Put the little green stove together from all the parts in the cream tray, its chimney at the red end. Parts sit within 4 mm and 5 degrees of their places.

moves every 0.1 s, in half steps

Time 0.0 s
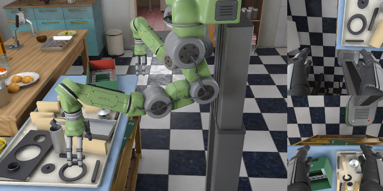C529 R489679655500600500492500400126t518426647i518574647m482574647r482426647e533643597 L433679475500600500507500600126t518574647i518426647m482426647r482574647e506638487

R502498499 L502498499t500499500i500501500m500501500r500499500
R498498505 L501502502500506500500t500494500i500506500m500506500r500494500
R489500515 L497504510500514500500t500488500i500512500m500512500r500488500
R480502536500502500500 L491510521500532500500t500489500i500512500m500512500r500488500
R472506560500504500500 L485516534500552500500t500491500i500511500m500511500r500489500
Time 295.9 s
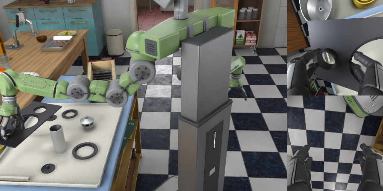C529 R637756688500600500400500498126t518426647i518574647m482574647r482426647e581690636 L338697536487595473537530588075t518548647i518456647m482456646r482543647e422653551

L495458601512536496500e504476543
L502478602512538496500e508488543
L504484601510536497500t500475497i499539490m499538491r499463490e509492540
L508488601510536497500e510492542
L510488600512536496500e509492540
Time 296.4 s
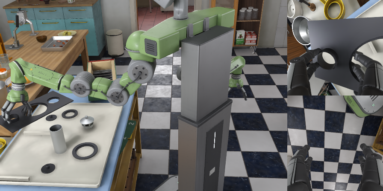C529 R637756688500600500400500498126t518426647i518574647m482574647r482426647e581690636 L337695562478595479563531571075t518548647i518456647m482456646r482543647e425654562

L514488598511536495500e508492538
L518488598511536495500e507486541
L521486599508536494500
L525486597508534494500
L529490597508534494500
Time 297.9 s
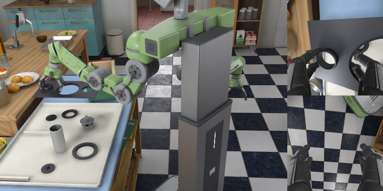C529 R638756688500600500400500498126t518426647i518574647m482574647r482426647e581689636 L360695637468594509594532489075t518547647i518456647m482456646r482543647e440660588

L560486579502536490500i499539490m499538491r499463490e508478543
L564490578502536490500i499539490m499538491r499463490
L566490577500536491500i499539490m499538491r499463490
L567490574498536492500i499539490m499538491r499463490
L570490572498536492500i499539490m499538491r499463490
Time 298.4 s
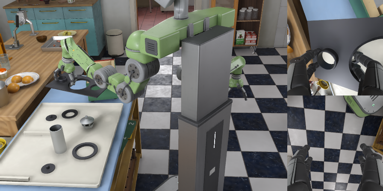C529 R638756688500600500400500498126t518426647i518574647m482574647r482426647e581689636 L376695658472594519585534460075t518547647i518456647m482456646r482543647e446662595

L573490569497534490500i498539490m498538491r498463490
L575490568497534490500i498539490m498538491r498463490
L575488565496536493500i498539490m498538491r498463490
L579490563496536493500i498539490m498538491r498463490
L582490560495536491500i498539490m498538491r498463490
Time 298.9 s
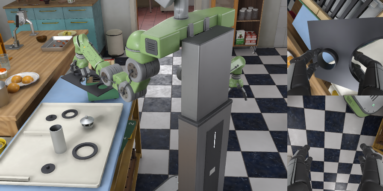C529 R638756688500600499400500498126t518426647i518574647m482574647r482426647e581689636 L395695676479594528568535435075t518547647i518456647m482456646r482543647e453662601

L584488556494536492500i498539490m498538491r498463490
L585488553495536494500i498539490m498538491r498463490e516470550
L586490551495534494500i498539490m498538491r498463490e518472549
L589490547493534495500i498539490m498538491r498463490e520470548
L590490544493536495500i498539490m498538491r498463490e522468547
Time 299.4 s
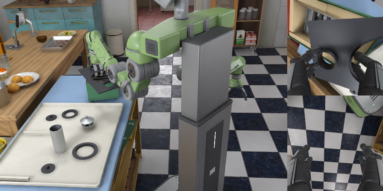C529 R638756688500600499400500498126t518426647i518574647m482574647r482426647e581689636 L418695692488594533544535417075t518548647i518456647m482456646r482543647e461662607

L592490541493536495500i498539490m498538491r498463490e522468547
L592492536494536496500i498539490m498538491r498463490e523470546
L593490534494536496500i498539490m498538491r498463490e525468546
L589490529492532497500i498539490m498538491r498463490e523466546
L557488516492520497500i498539490m498538491r498463490e514466542
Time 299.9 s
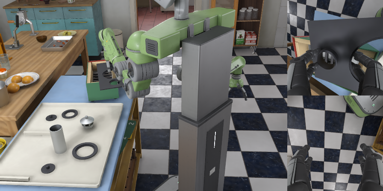C529 R638756688500600499400500498126t518426647i518574647m482574647r482426647e581689636 L441695702498594535516535408075t518547647i518456647m482456646r482543647e469662612

L523488502i498539490m498538491r498463490e501468533
Li498539490m498538491r498463490e494470528
L497490490492500497500i498539490m498538491r498463490
L500490491486500498500i498539490m498538491r498463490
L503490492481500498500i498539490m498538491r498463490
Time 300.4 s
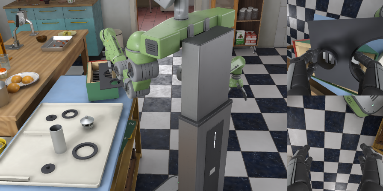C529 R638756688500600500400500498126t518426647i518574647m482574647r482426647e581689636 L441695702499594533515533407075t518548647i518456647m482456646r482543647e469661613

hold
L502490495486500498500
L502490495486500498500
L499488494486500498500
L501490493487500500500
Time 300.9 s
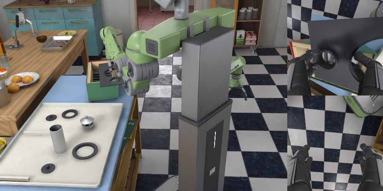C529 R638756688500600499400500498126t518426647i518574647m482574647r482426647e581689636 L442695702499596529515529405075t518547647i518456647m482456646r482543647e469658615

L501488493
L503488492488500499500
hold
hold
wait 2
L501490493
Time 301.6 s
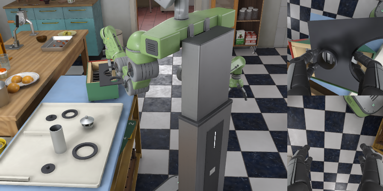C529 R638756688500600499400500498126t518426647i518574647m482574647r482426647e581689636 L442695702499596528515528405075t518547647i518456647m482456646r482542647e469657615

L502490490e497508504
Le497508504
L500490491e499500503
L501490493487500497500
Le498484501
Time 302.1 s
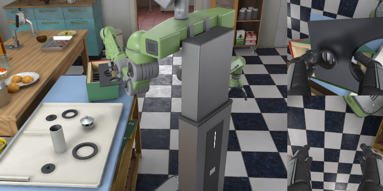C529 R638756688500600499400500498126t518426647i518574647m482574647r482426647e581689636 L442695702499596528515528405075t518547647i518456647m482456646r482543647e469660616

L501488493e500486500
Le501490497
L513486498491504500500
L547488510490518498500
L583488518490530498500
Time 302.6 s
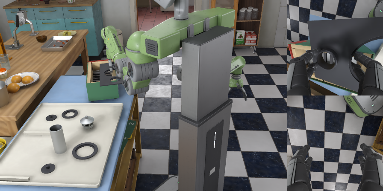C529 R638756688500600499400500498126t518426647i518574647m482574647r482426647e581689636 L445695703500596527511527404075t518547647i518456647m482456646r482542647e470659617

L603490522490536498500
L602488520490534498500
L600488517489534496500
L600490512490536498500
L600490508490536498500
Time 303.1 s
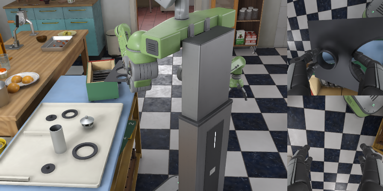C529 R638756688500600499400500498126t518426647i518574647m482574647r482426647e581689636 L471695709510596525480526406075t518547647i518456647m482456646r482542647e480657621

L601488505490534498500
L600488503491534500500
L594490500491532500500
L574490496492526502500
L550488493490518503500
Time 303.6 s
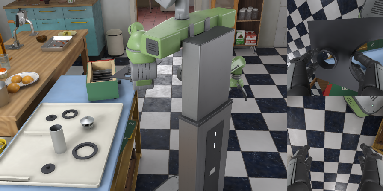C529 R638756688500600499400500498126t518426647i518574647m482574647r482426647e581689636 L496695711518596521455527415075t518547647i518456647m482456646r482542647e489656623

L525488492491510505500
L510488493
hold
hold
L499488494493500508500
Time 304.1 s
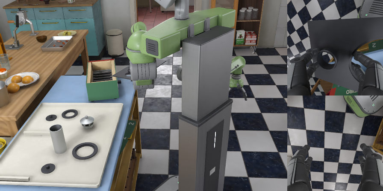C529 R638756688500600499400500498126t518426647i518574647m482574647r482426647e581689636 L499695711520596520451527417075t518547647i518456647m482456646r482542647e491655624

hold
L501488493
L501490493492500506500 B501499501
B503494507
B508486518
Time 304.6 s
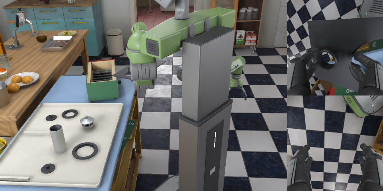C529 R637756689500600500400500498126t518426647i518574647m482574647r482426647e581689637 L499695712518596521451527417075t518547647i518456647m482456646r482543647e491656624

B513477530
L500492500490500507500 B518469540
B523462549
B527455558
L500488494492500507500 B531451565
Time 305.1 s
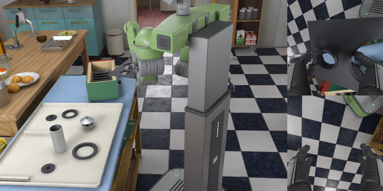C529 R623756721500600499401500483126t518426647i518574647m482574647r482426647e575689661 L482695722514596523464526411075t518547647i518456647m482456646r482542647e488655635

B533447570
L500488492 B535445574
B535444575
B536444575
B535445573
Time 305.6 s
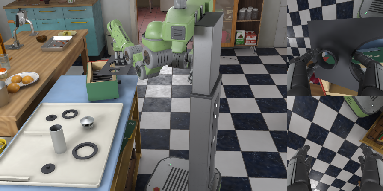C529 R591756765500600499408500460126t518426647i518574647m482574647r482426647e556689699 L454695734508596525486526405075t518547647i518456647m482456646r482542647e479656651

B532448568
B529453562
B526458555
B521465546
B516472536
